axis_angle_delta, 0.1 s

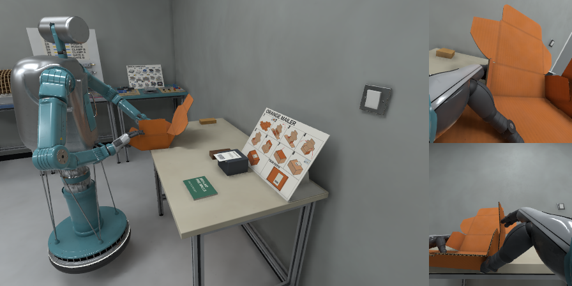R 343 -85 857, 70 64 -32, 62 -31 72, 96, tips 15 -12 123, 21 107 123, 4 106 125. L 518 102 801, 7 -90 -43, -98 3 -20, 96, tips 14 36 107, 23 -126 111, 4 -94 124. Base. Camera 309 -1383 1366, 33 86 -40, 93 -36 1

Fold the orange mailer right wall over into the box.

right position: 0.1 0.0 0.0; rotation: -0.71 0.53 0.46 0.1; thumb: 0.0 0.0 0.0; index: 0.1 -0.1 0.1; middle: 0.0 0.0 0.1
left position: 0.0 0.1 -0.2; rotation: 0.44 -0.87 0.22 7.0; thumb: -1.3 -0.4 0.1; index: 0.1 0.0 0.0; middle: 0.0 0.0 0.0
base: 0.0 0.0 0.0
